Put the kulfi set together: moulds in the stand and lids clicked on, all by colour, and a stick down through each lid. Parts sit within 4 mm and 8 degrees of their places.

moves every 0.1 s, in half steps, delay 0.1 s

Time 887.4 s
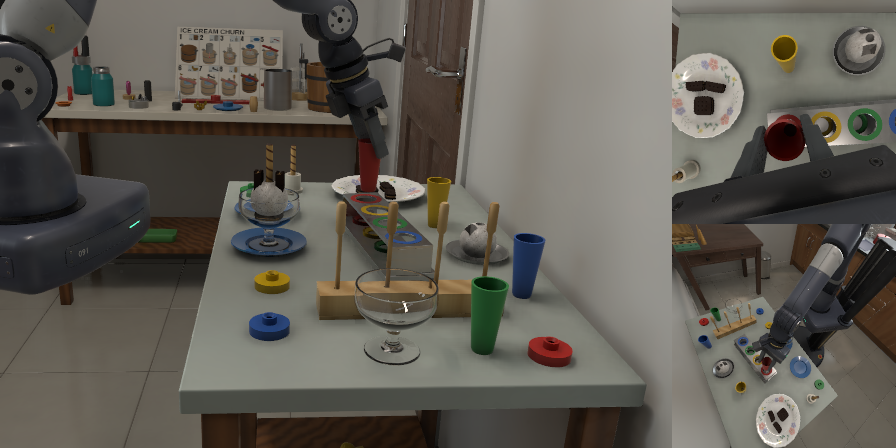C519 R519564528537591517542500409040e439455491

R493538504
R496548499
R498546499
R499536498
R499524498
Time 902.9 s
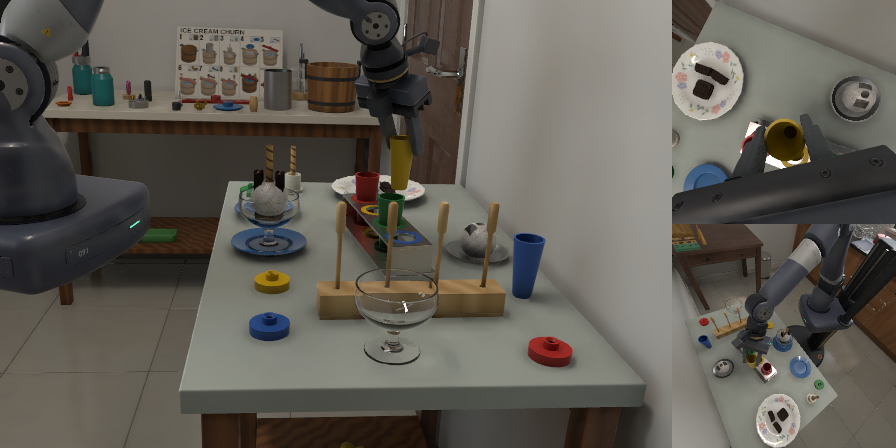C519 R529560519529590534576500435040e447458484

R457514469500476500500
R478522483500484500500
R492516494498492501500
hold
hold
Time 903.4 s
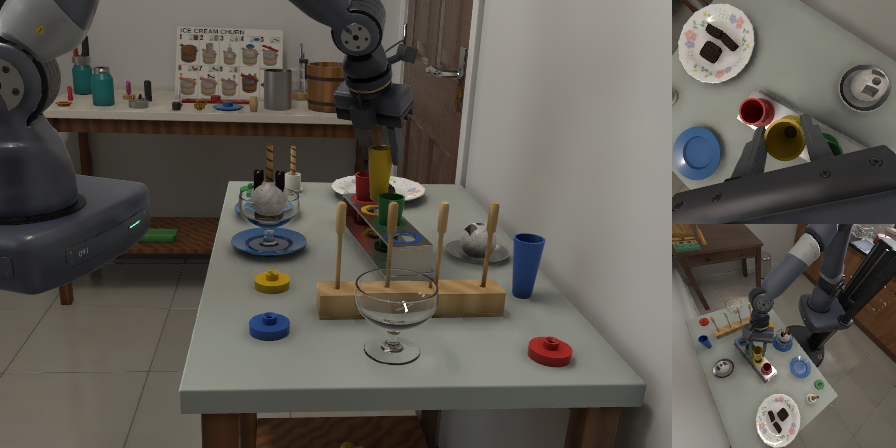C519 R521564514523590537585500448040e444456479

hold
R498512499
R498526499
R498540499
R499548498
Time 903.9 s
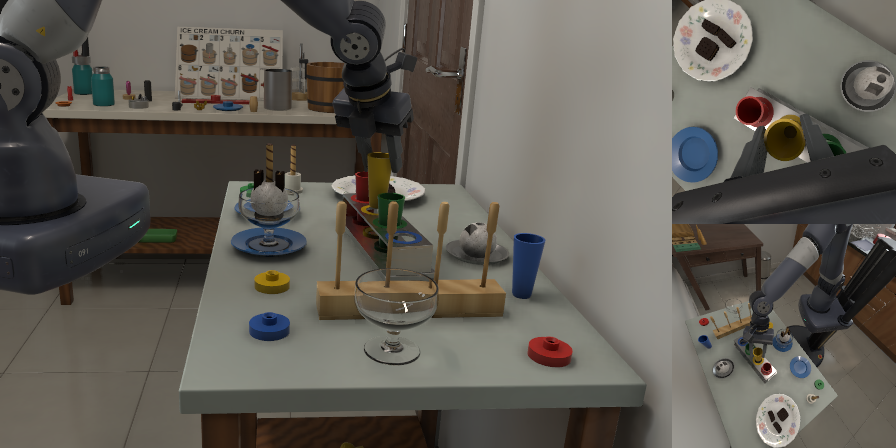C519 R521568514523590537585500448040e446457480

R499546498
R498536499
R498524499
R498516499
hold
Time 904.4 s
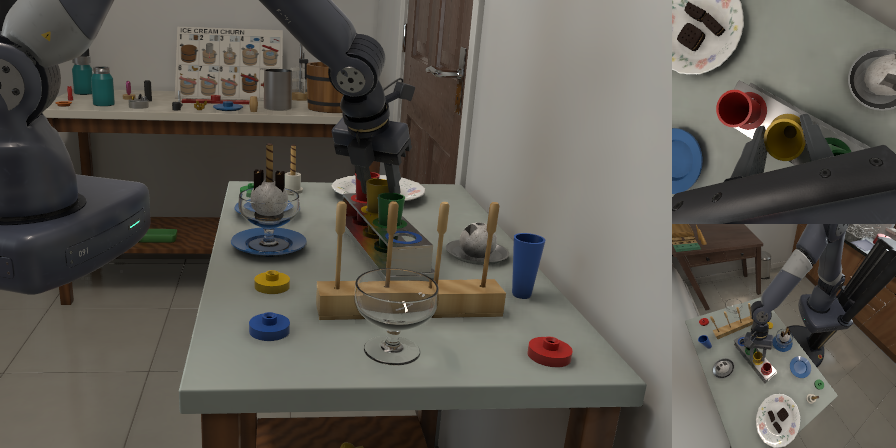C519 R521578514523590537585500448040e452462481

hold
hold
R499498498500500500512
hold
hold
hold
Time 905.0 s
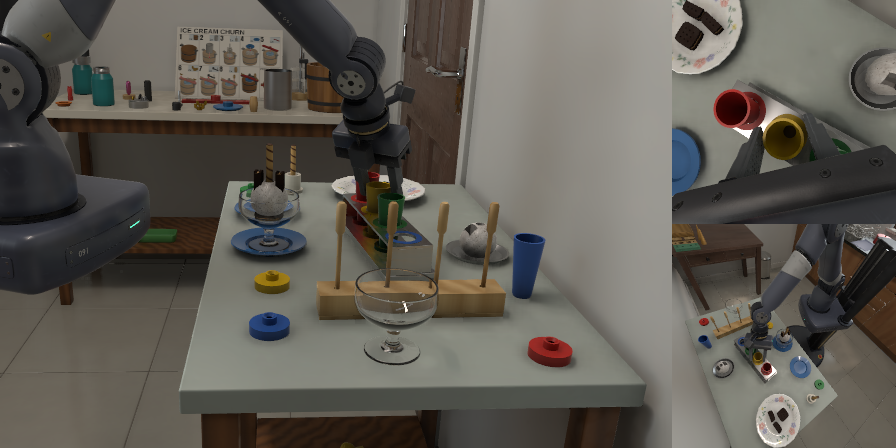C519 R521579514523590538585500448052e453463481

R498498499
hold
hold
hold
hold
R496472493
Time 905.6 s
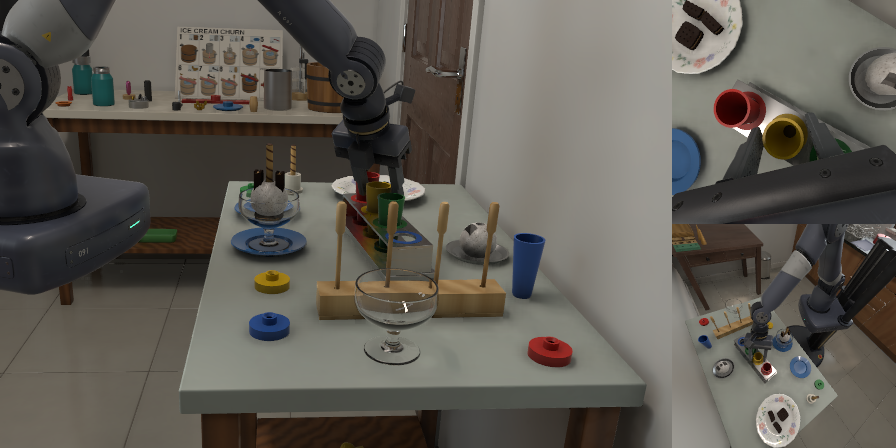C519 R521579514523590537585500448052e453462481

R495444485500504500504
R509428468500516500500
R530430452501530502505
R550446435501536502500
R563464423499536502500
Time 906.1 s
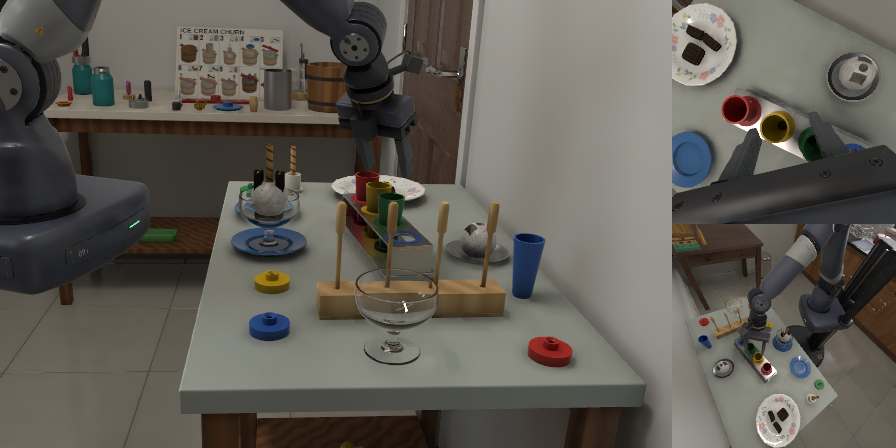C519 R524565507527590534578500438059e445456478

R569482417499536502500
R573492416498536501500
R572502418498536501500
R572508420498536501500
R573514422498536501500
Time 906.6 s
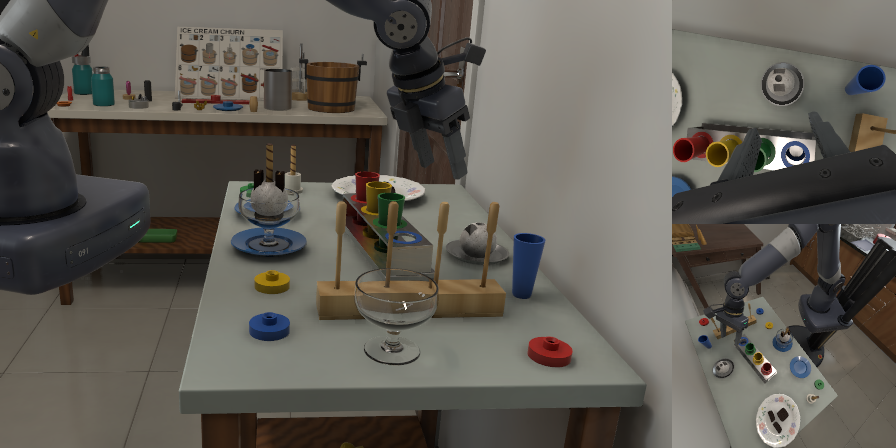C519 R543561485535591523553501415059e451460471

R572520425498536501500
R570528432498536501500
R564534442498532501500
R547534461500524500500
R527530479500516500500
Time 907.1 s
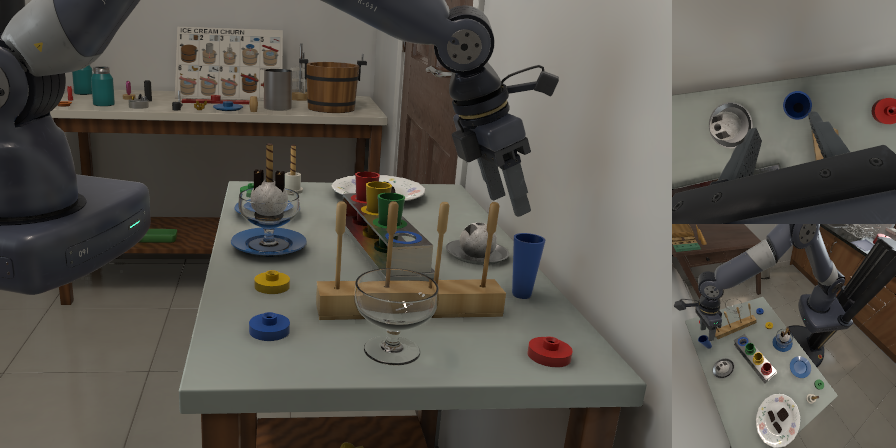C519 R562567466539592509522500402059e465474465

R510516493499508498500
hold
R498496501
hold
hold
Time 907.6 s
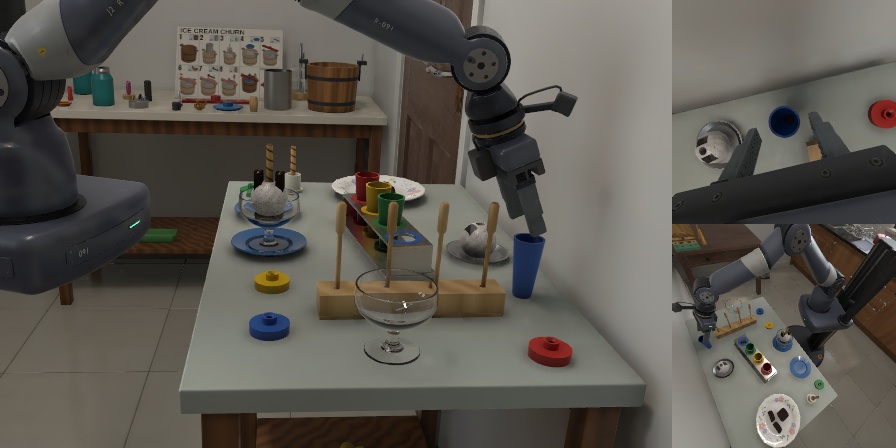C519 R566572463540592506514500401059e468478465

hold
hold
R498498501
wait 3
R506522500
R513544502500502500494
R515548502
R513536500500500500494
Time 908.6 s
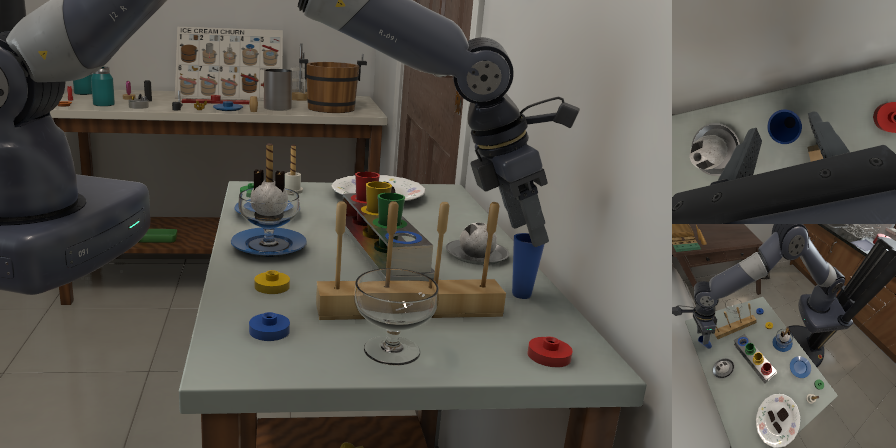C519 R568577463540592506514500401055e471482465

R506518500
R500506500500500500494
hold
R498498499500500500494
hold
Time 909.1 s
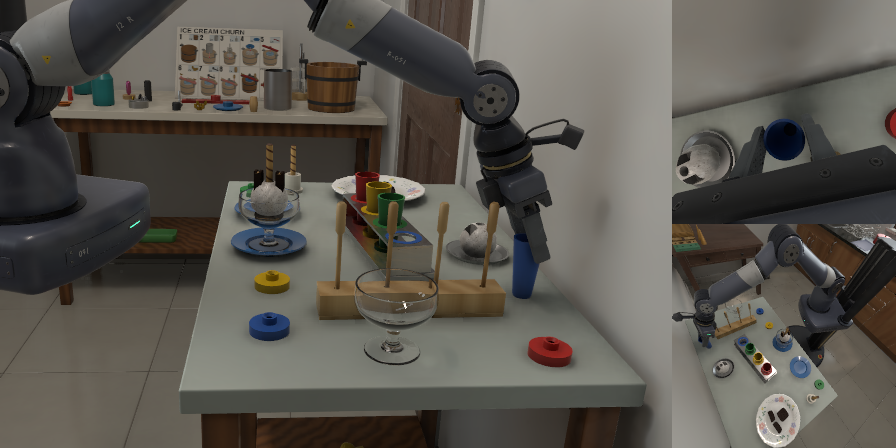C519 R570582464539592506514500401043e473486465

R500498500500500500494
hold
R498498499
hold
hold
hold
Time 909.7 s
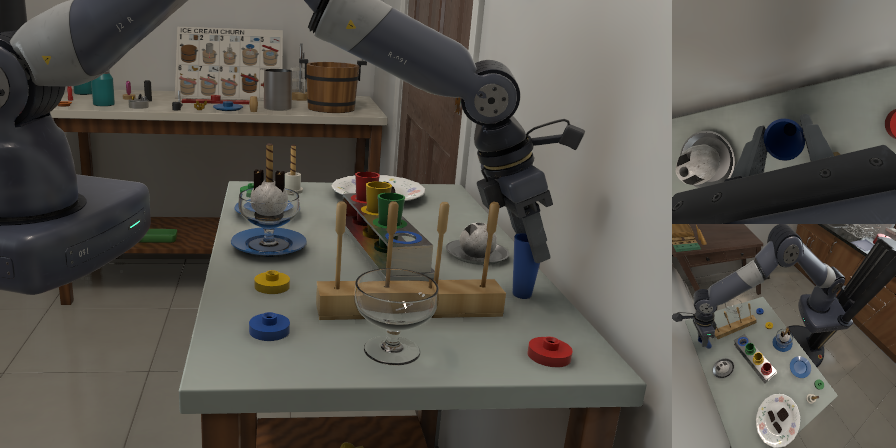C519 R570582463539592505514500401040e473487465

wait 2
R490472501499506498500
R478446504499512498500
R456432515500520500500
R435436526501528502500
R422442531500532500500
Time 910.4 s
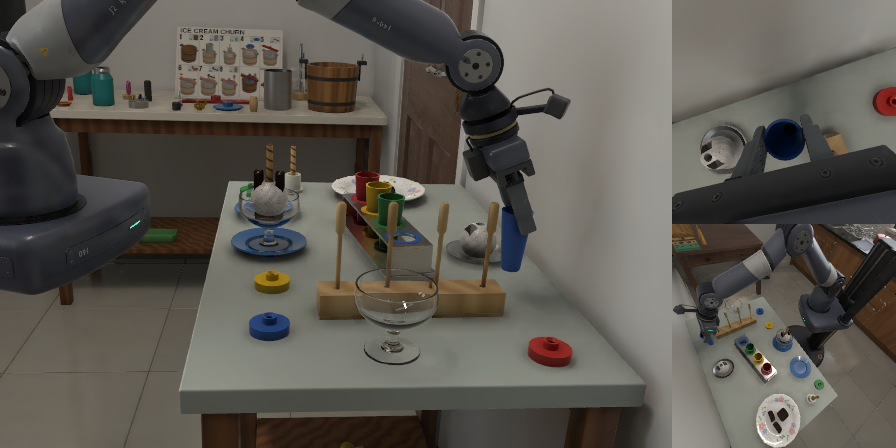C519 R563571466540592501502500400040e468478467

R414452534500532500500
R412460534501532502500
R408468535501532502500
R410484535499530502500
R417498531499528502500
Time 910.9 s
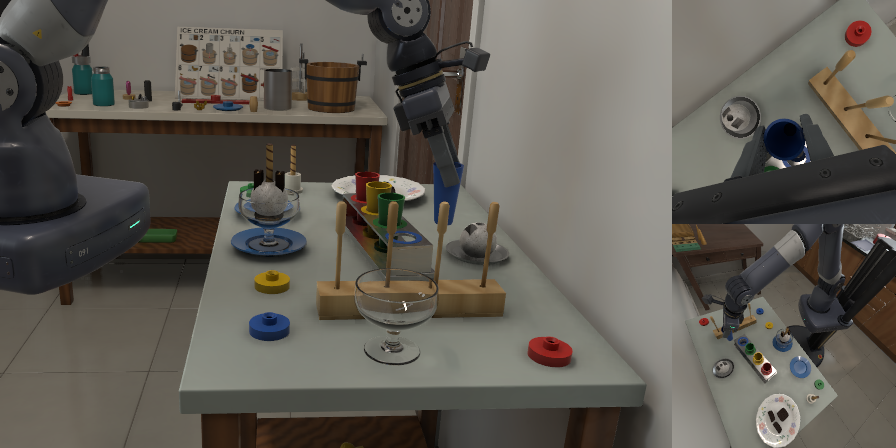C519 R540560476539591489472500404040e450459475

R442512521500522500500
R469522509502514499500
R488518503500508500500
hold
hold
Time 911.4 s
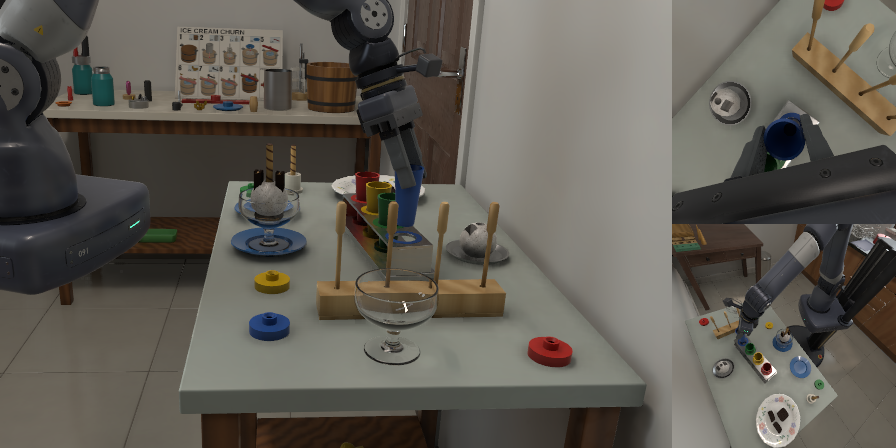C519 R530564481537591483458500409040e444456479

hold
hold
hold
R499500498
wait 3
R495510497
R495526497
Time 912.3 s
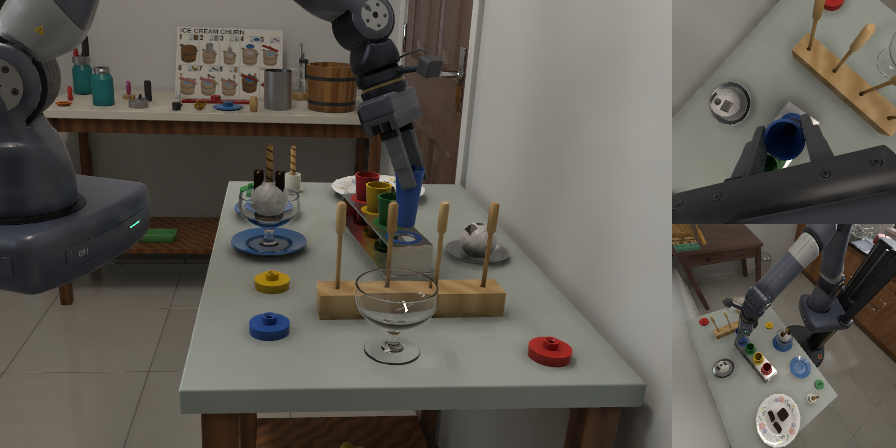C519 R530564481537591483458500409040e444456479

R495540497
R498548499
R498546499
R498538499
R498524499
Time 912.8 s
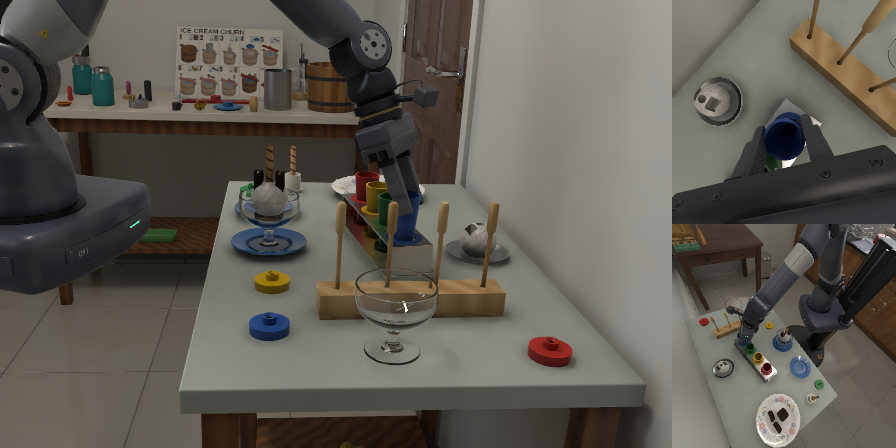C519 R529575480536591483458500409040e450460480

R498514499
R498506499
hold
hold
R498498499500500500512
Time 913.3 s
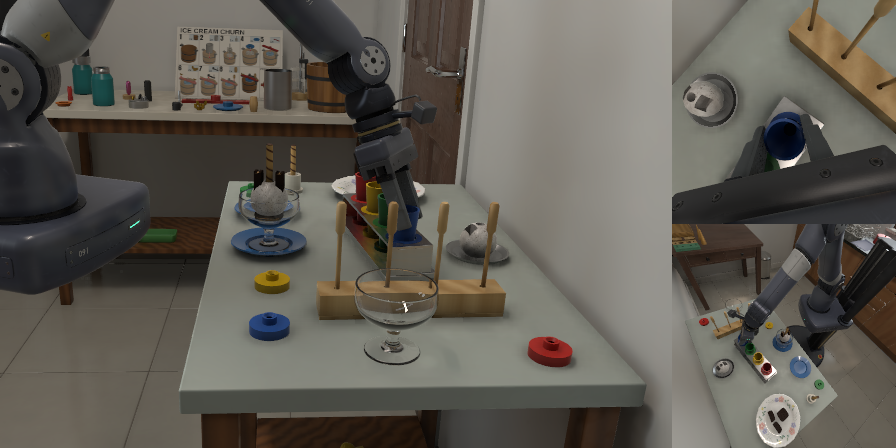C519 R529579480537591483458500409040e452462480

hold
hold
hold
hold
hold
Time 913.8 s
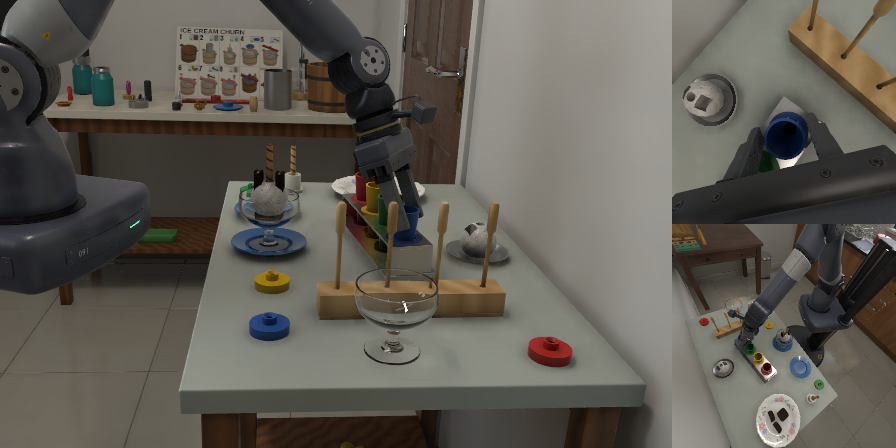C519 R529579480536591483458500409052e452462480

hold
R498494501
R494472502
R484446503502498499494
R461430495502494501500
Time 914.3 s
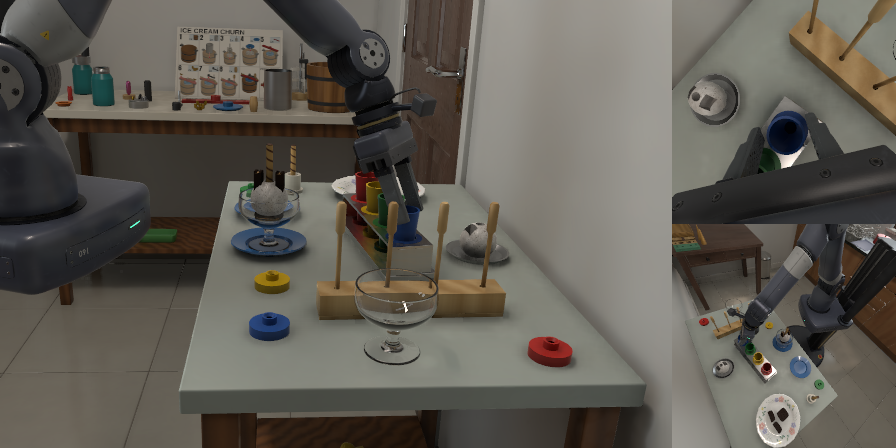C519 R529575481537591483458500409052e451461480

R440428486501490502500
R423434479500488500494
R413444473500488500500
R408452471501486502496
R406464469501486502500
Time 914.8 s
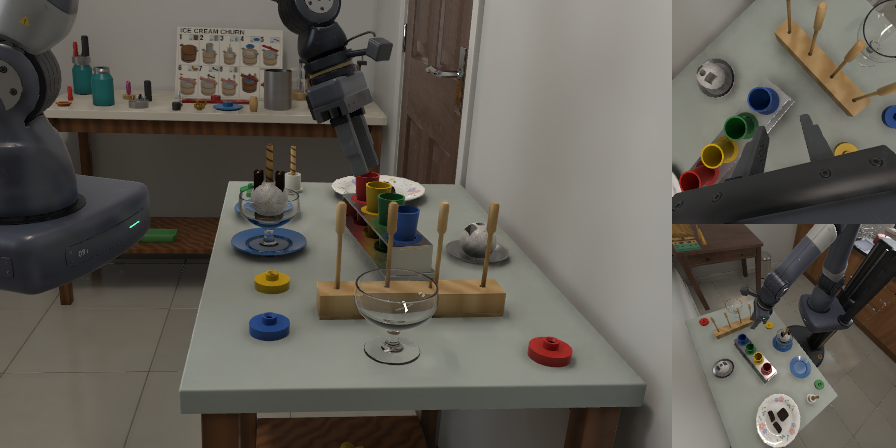C519 R510558476538592487468500405036e429447475

R402478466501488502500
R404494464501488502500
R410520464501488502500
R420546467498488501500
R442572473498486501500
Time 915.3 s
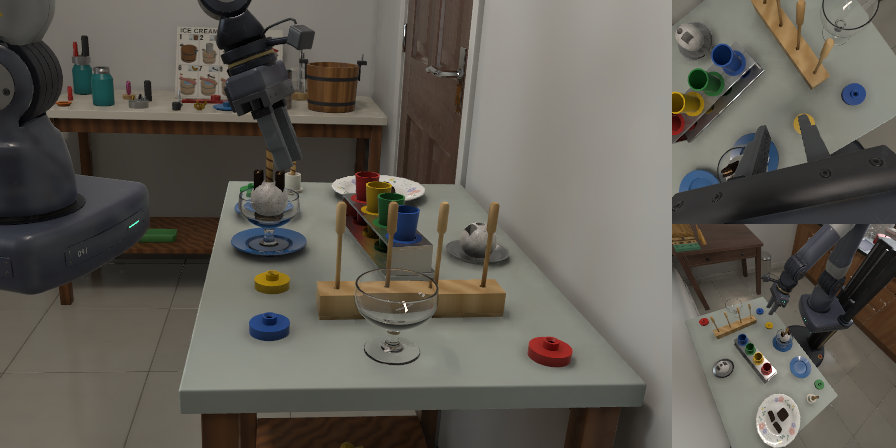C519 R484557468538592492480500402036e405441470

R465588479501488502500
R485594486501488502500
R500590492501488502500
R505570496501492502500
R506546498500494500500
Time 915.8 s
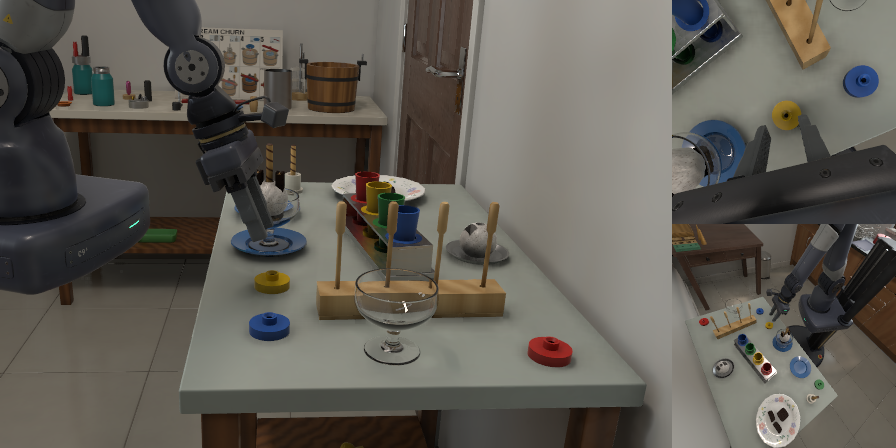C519 R478581464537593497491500400036e425446468

R501522498
R499506498
hold
hold
hold
hold
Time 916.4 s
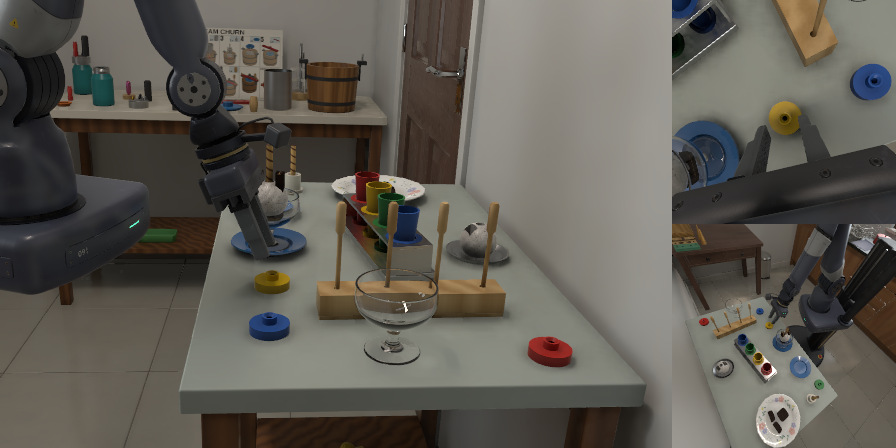C519 R479585464538593498494500400036e434449467

R508520500
R516540497500500500494
R518542497
R514532498500500500494
R506516498500500500494
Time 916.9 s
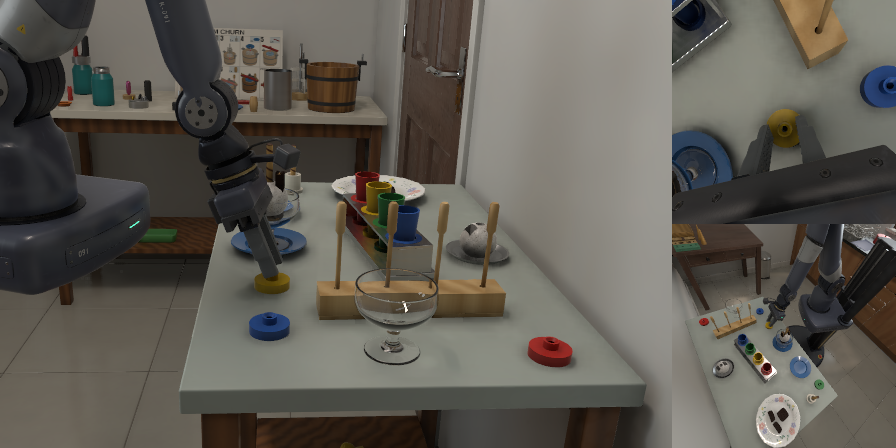C519 R482593463537593498493500400027e443455466

R500504500499500498494
R498500499499500498494
R498500499500500500494
R500498500500500500494
R500498500
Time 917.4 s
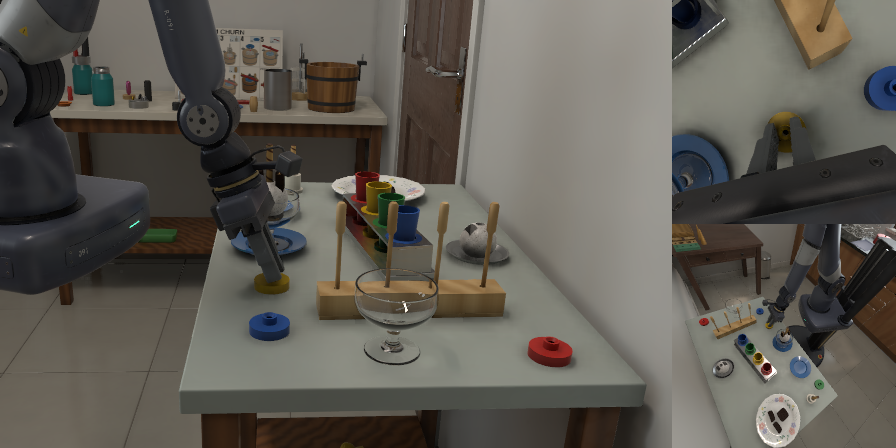C519 R482594463538593498493500400017e446457466

hold
R500496500500500500494
R507472502500498500500
R514450506500496500500
R516454506498496501500
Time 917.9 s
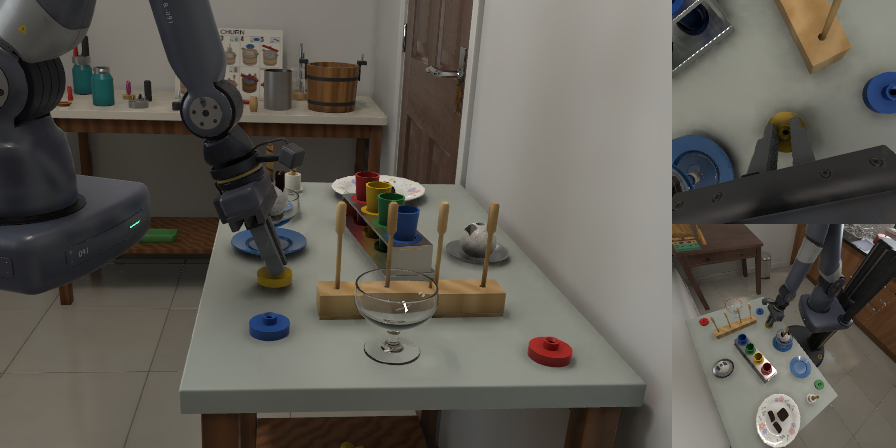C519 R484590464538592498494500400017e443455466

R517470508500496500500
R517476509502496499500
R517476509502496499500
R517476508502496499500
R517478508500496500500
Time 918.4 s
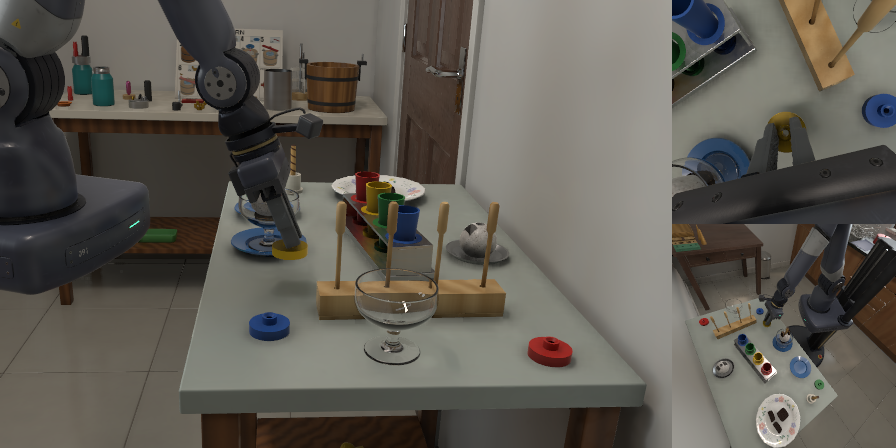C519 R489582466538593499498500400017e434450468

R519474509500494500500
R535458521500492500500
R556438534500490500500
R562430542500488500500
R563430550502486499500
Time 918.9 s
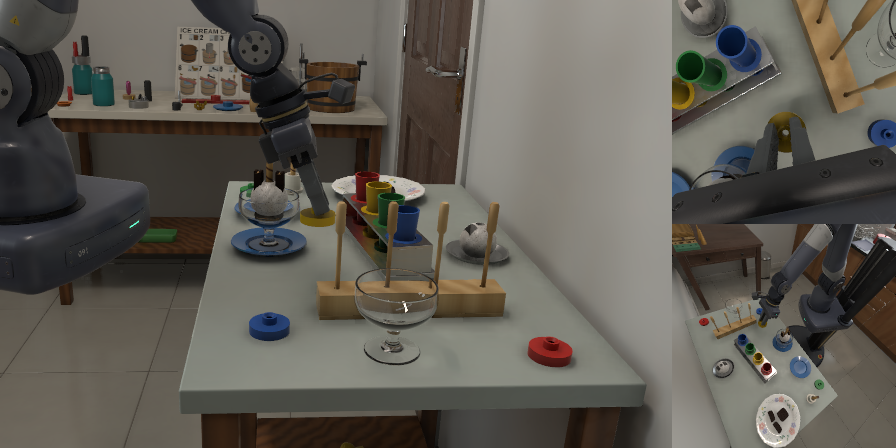C519 R499570472538593502505499400017e429447470

R559432558502486499500
R555436565500486500500
R549444573500486500500
R541454584502486499500
R533470590502488499500
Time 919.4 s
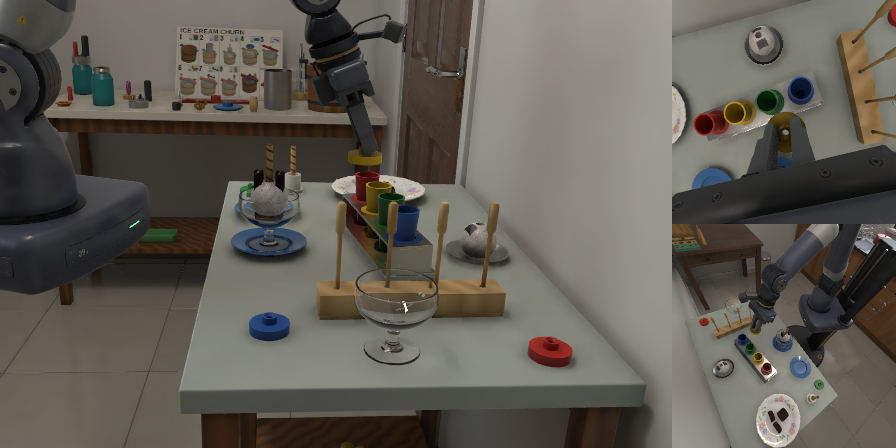C519 R514553490537593507518500402017e427446474

R528490596500488500500
R520526582500486500500
R511556557501488498500
R503560532501490498500
R499546511
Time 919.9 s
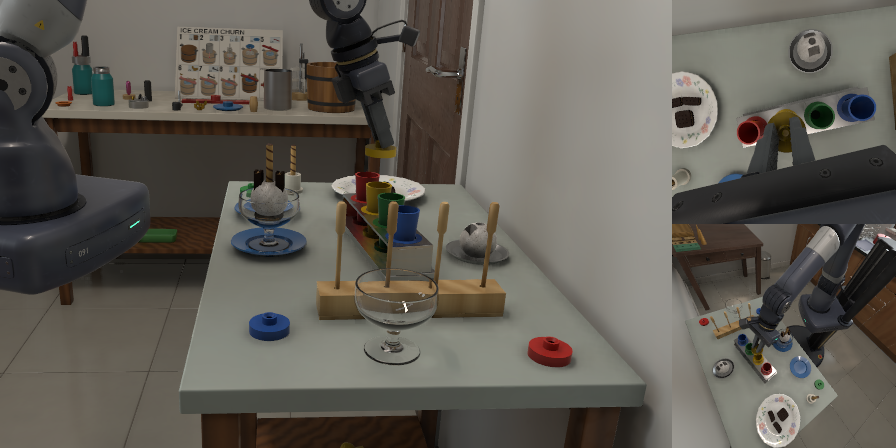C519 R521558511536593511529500404017e435451483

R498526501502496499500
hold
R497498497500500500500
hold
hold
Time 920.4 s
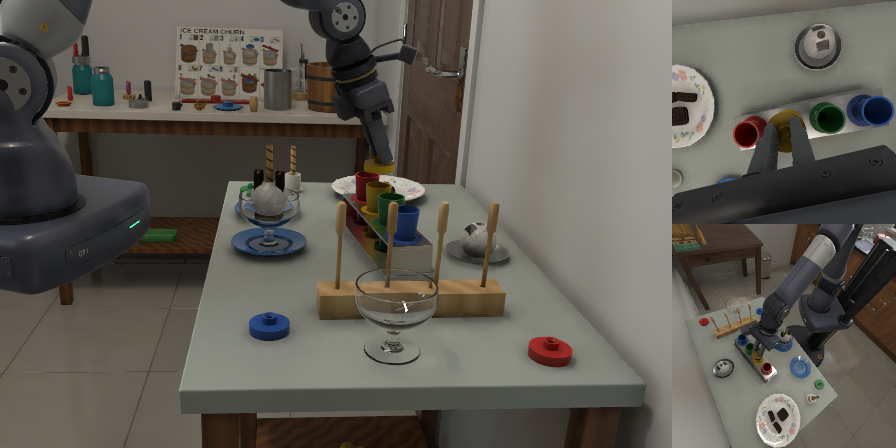C519 R521563512536592512532500405017e439453485

R503518503497500511500
R508536506494500521500
R507532504494500516500
R500516500496500507500
R493506496499500502500
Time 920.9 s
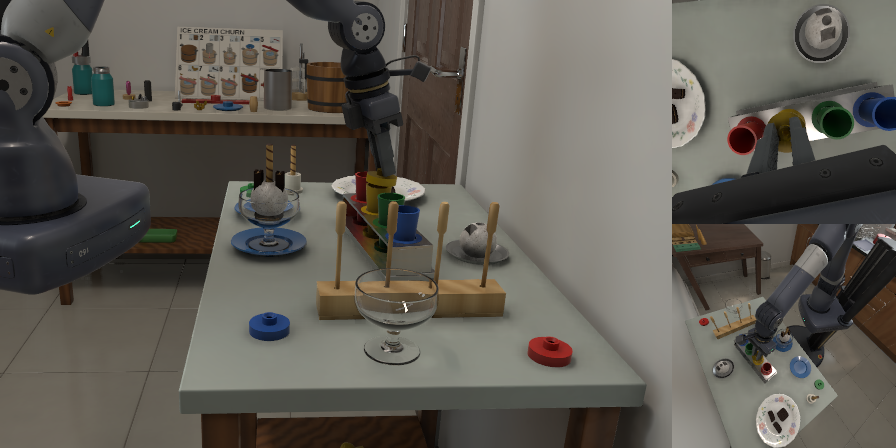C519 R522569513526596508532500405017e445458487

R490502495502500499500
R493502496503500491500
R495504497506500484500
R498508499506500484500
R499512498505500488500
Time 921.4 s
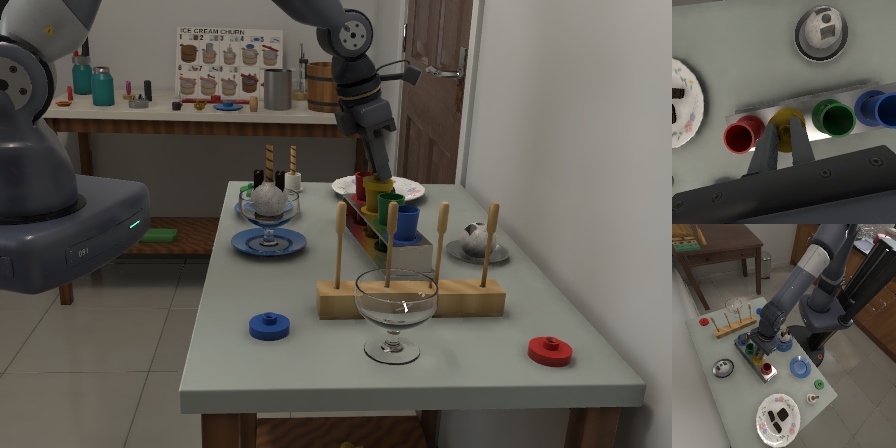C519 R521571513532594511532500405017e444457487

R499518498
R498526499
R498528499
R497524497
R497510497
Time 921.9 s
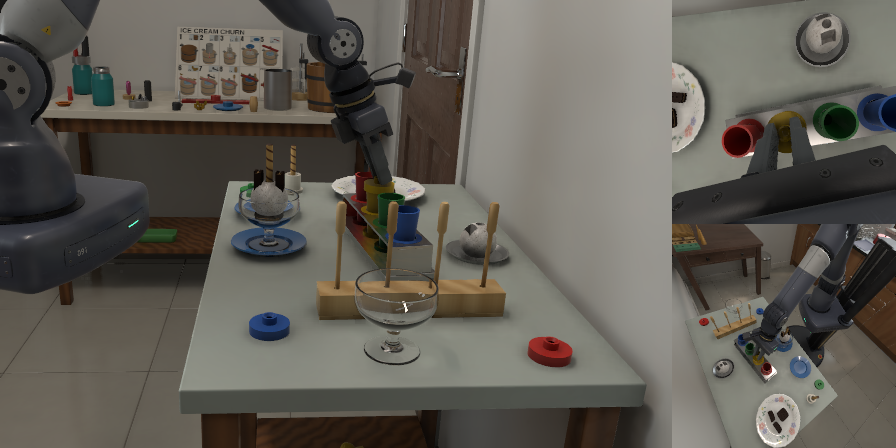C519 R521572513537592513532500405017e444457487

R497492497
R498474499
R500460500
R499470498
hold
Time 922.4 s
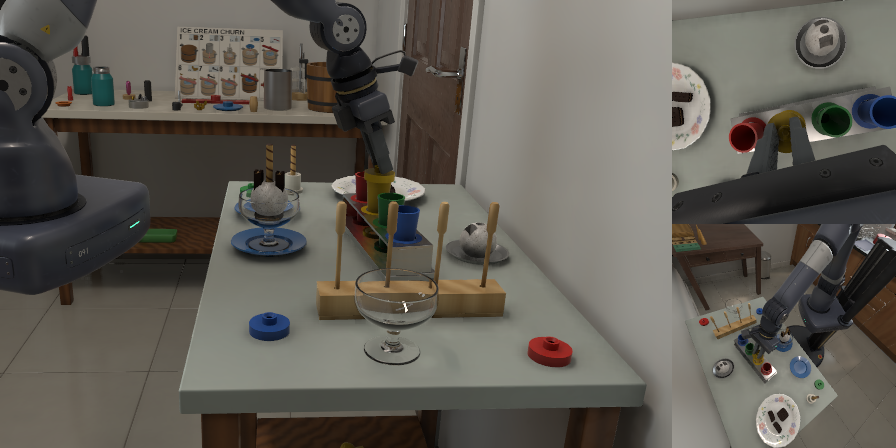C519 R521567513536593512532500405017e441455486

R498498499
hold
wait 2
R499514498
R499528498
R498526499
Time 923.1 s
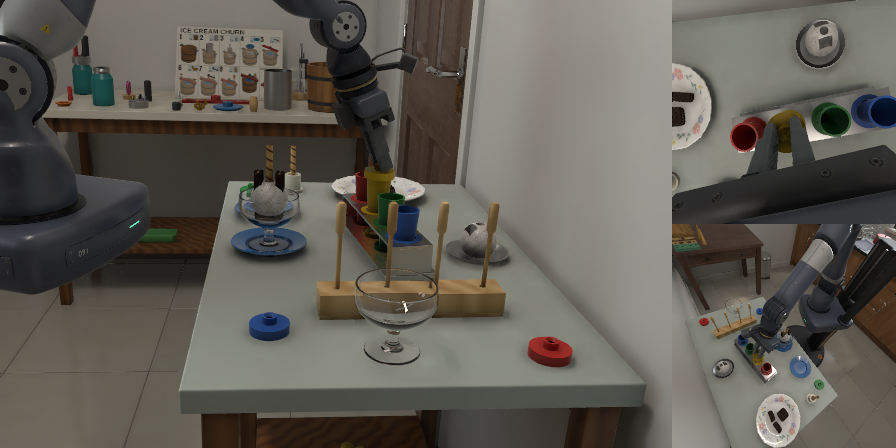C519 R521567513536593512532500405017e442455486

R498516499500500500513
R498506499
hold
hold
hold
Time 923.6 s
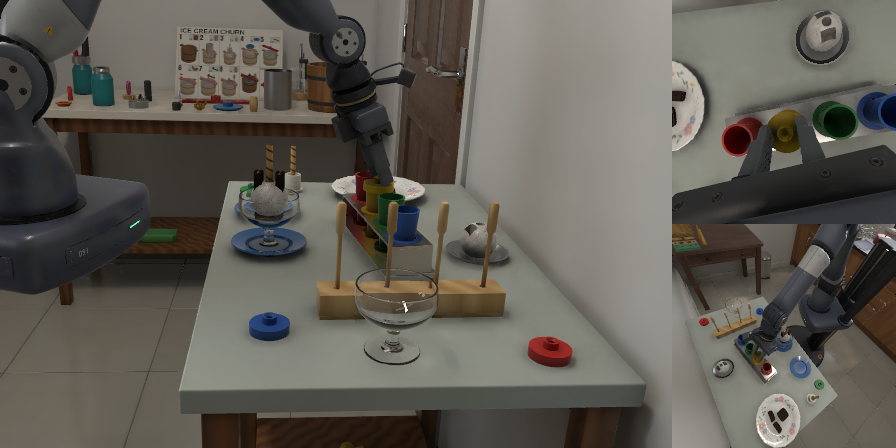C519 R521572513536593512532500405030e444457487

R499500498
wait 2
R491470498500498500500
R481444506500494500505
R456444528501486498500
R432462551501480498506
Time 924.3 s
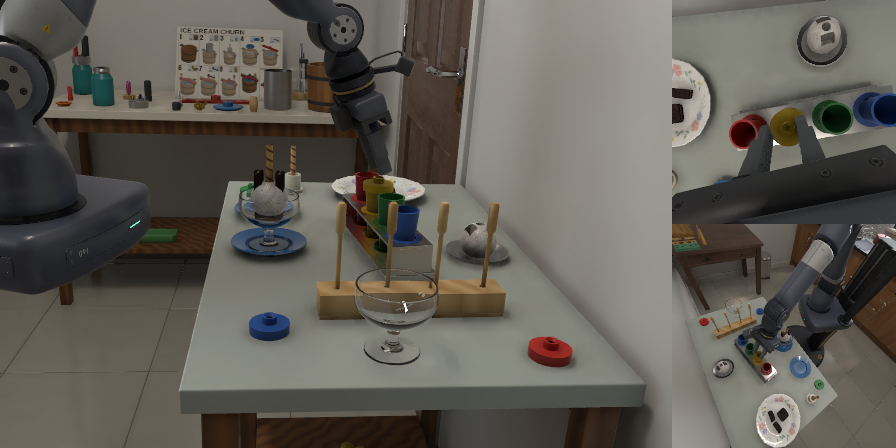C519 R519566513535593513534500406030e440454485

R419482564500478500500
R416498569500478500500
R416512570502478499500
R418518570502478499500
R420524569502476499500
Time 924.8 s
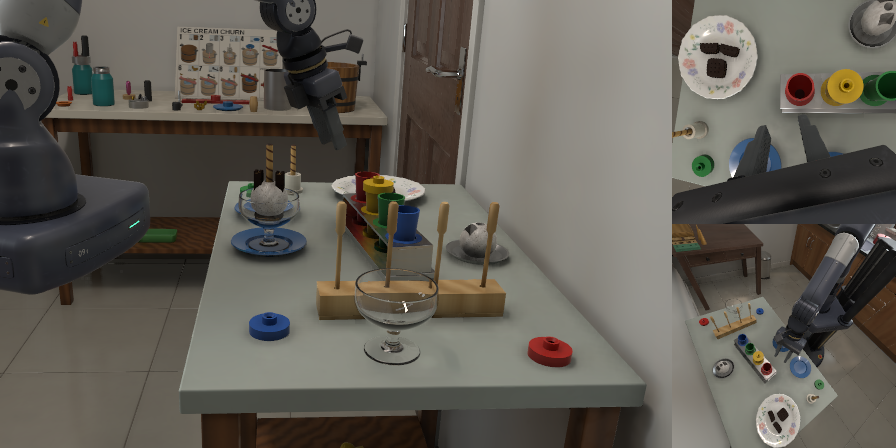C519 R499562531534592520552500415036e427449489

R422526569502476499500
R422530569500478500500
R422534569500478500500
R424538568502478499500
R429542569502478499500
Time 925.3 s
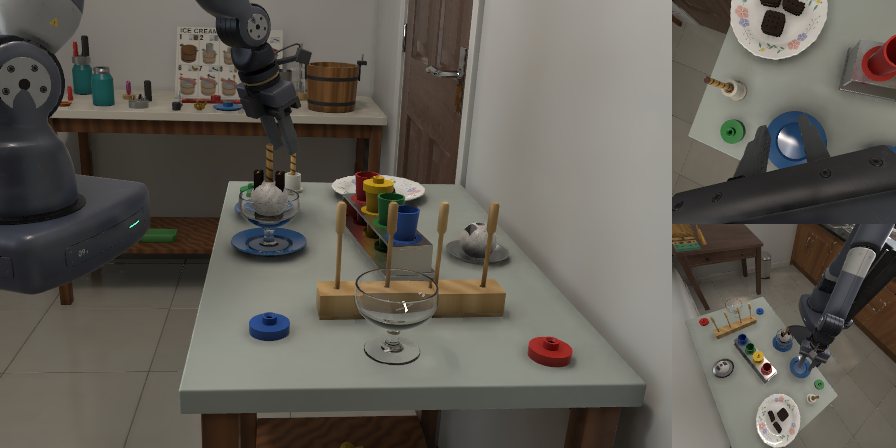C519 R477570551529592527569499428036e423450498

R436546567502478499500
R447548559502480501500
R465542544502484501500
R483534528502488499500
R493518512
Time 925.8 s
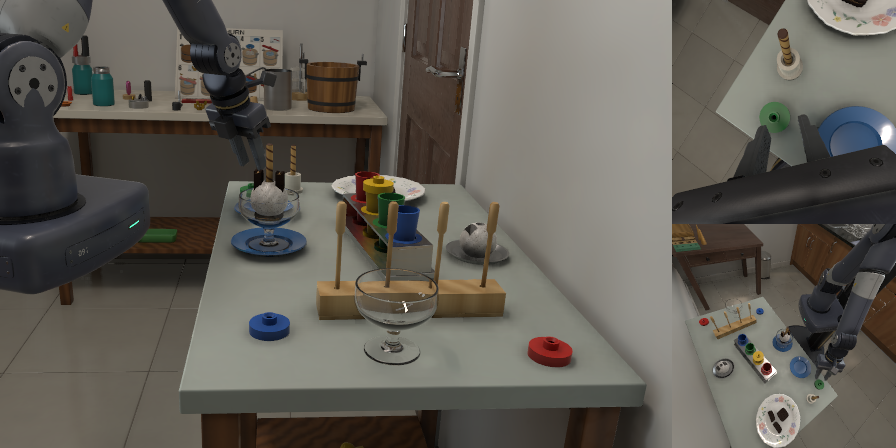C519 R462583568524591533581500442036e423457513

R499504502
hold
hold
R499518511
R500536521500500500494
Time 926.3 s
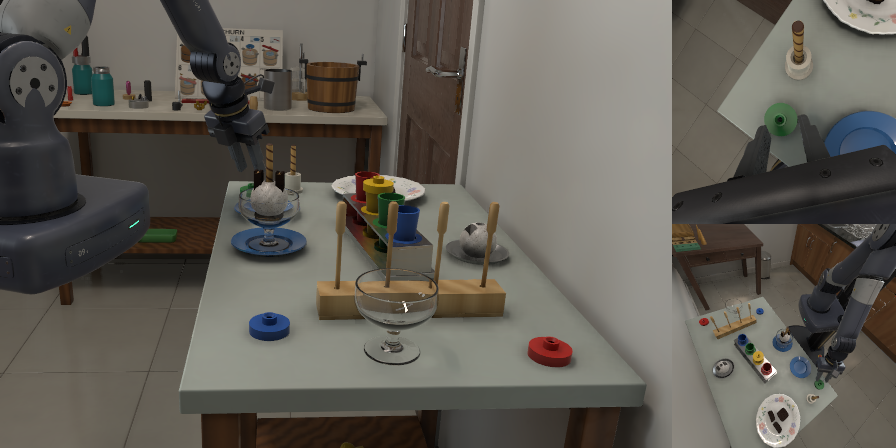C519 R461585570523591534583500444036e424458515

R504540520
R505530511500500500494
R502516506
R500504500500500500494
hold
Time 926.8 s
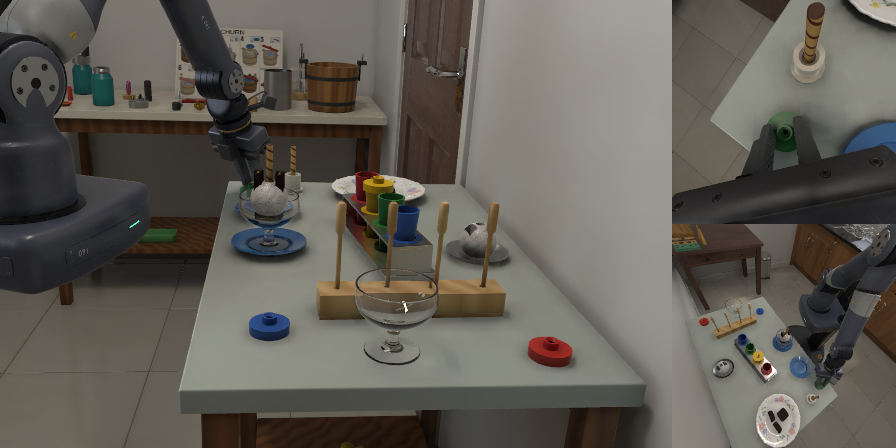C519 R462594574523591534583500444024e428465522

R499498498500500500494
hold
hold
R506470492502504499500
R515442481502510499494
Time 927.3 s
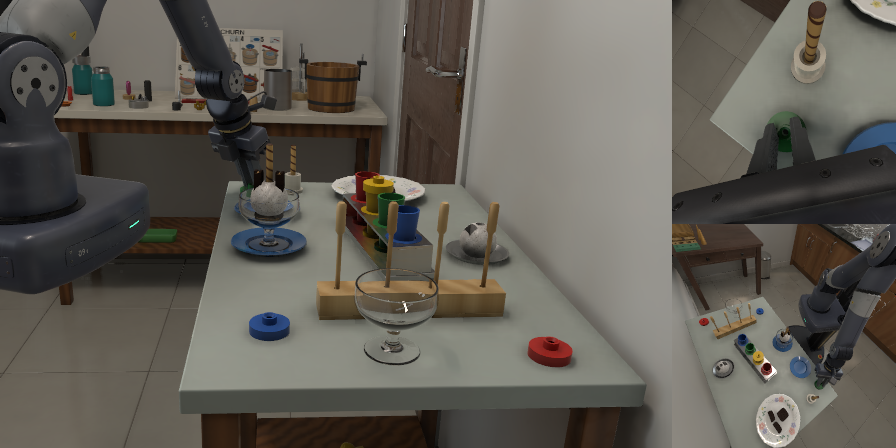C519 R462594574523591534583500444017e428465522

R532430459500516500500
R549432440498520501500
R562440426500524500500
R564450421500524500500
R566456420500522500500
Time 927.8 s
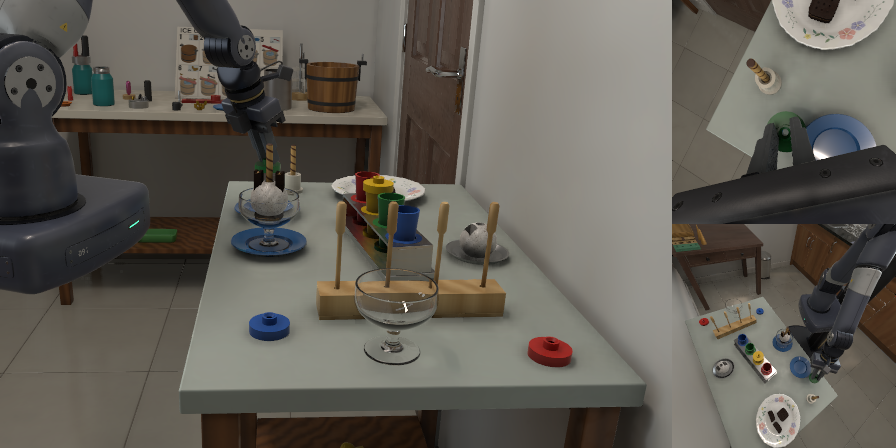C519 R473577562528591530573500432017e425454507

R568460420499522498500
R569464415499524498500
R569466415498524501500
R571470415498524501500
R569474417499522498500
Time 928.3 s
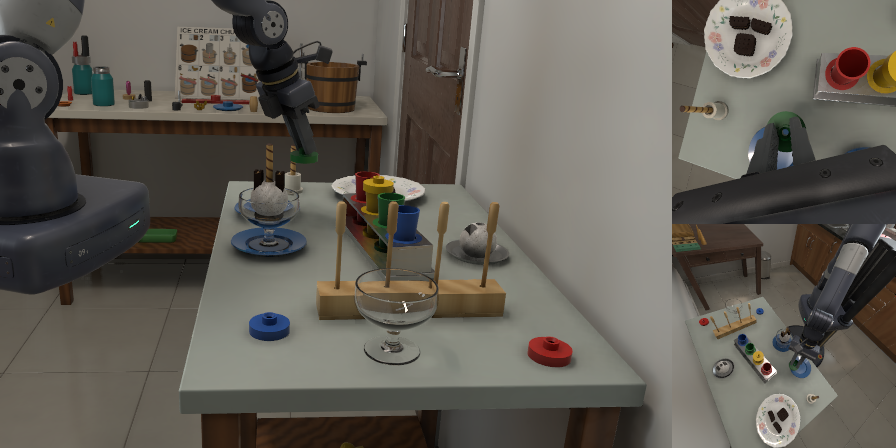C519 R491566539533591523556501417017e426449493

R569476415499522498500
R570478413500524500500
R572482410500524500500
R570488413499522498500
R569494415499522498500
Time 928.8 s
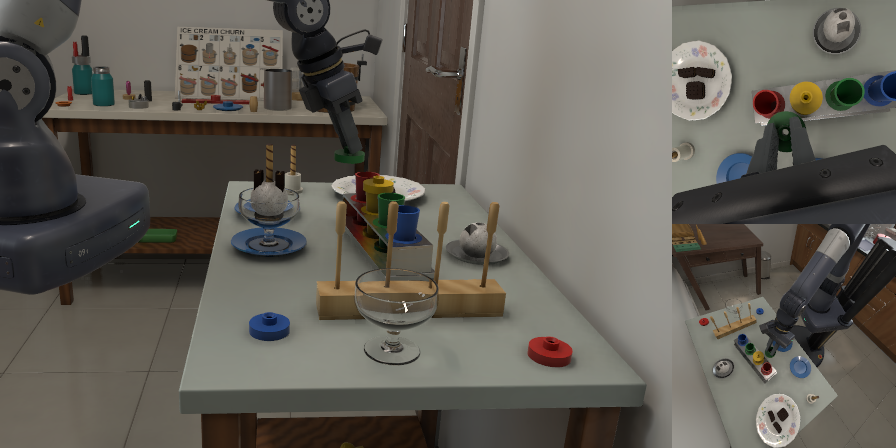C519 R510560515538591516537501407017e431449484

R562502421498522501500
R546514443498516501500
R526520467499510498500
R510514485499506498500
hold
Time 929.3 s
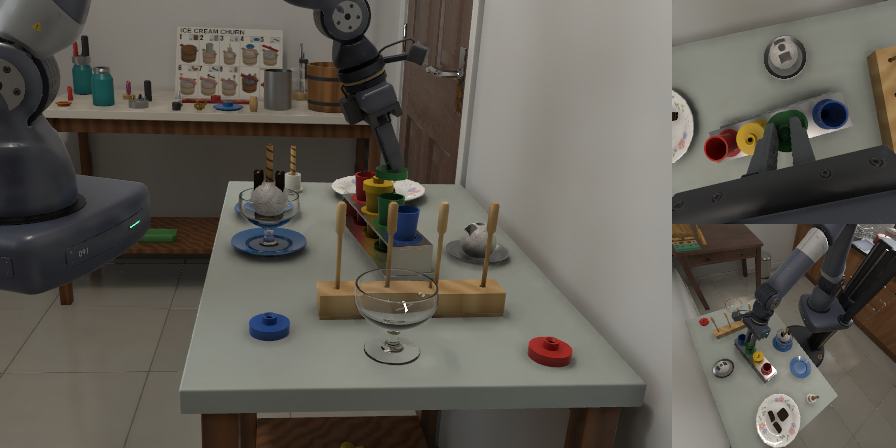C519 R525562497540591509521500402017e439453479

R498498499
hold
R499502498501500502500
R502518499499500511500
R504534501495500520500
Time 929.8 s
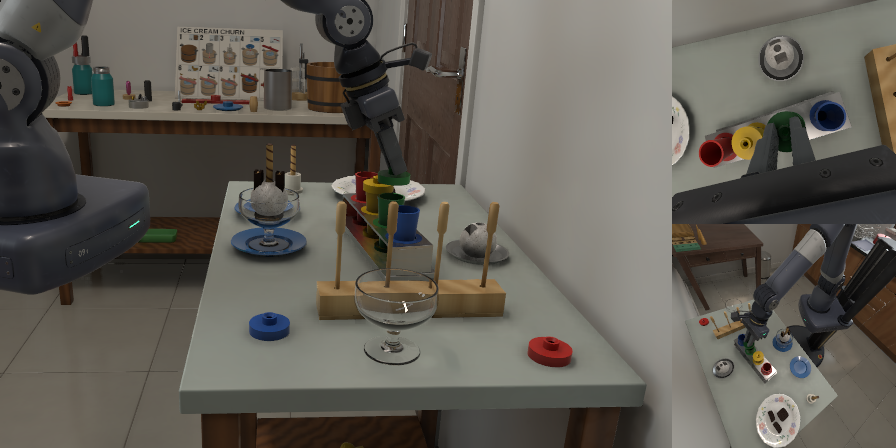C519 R525564497539592508520500402017e440453479

R502532501497500518500
R500518500498500509500
R493506498
R489502497499500498500
R491502497501500489500
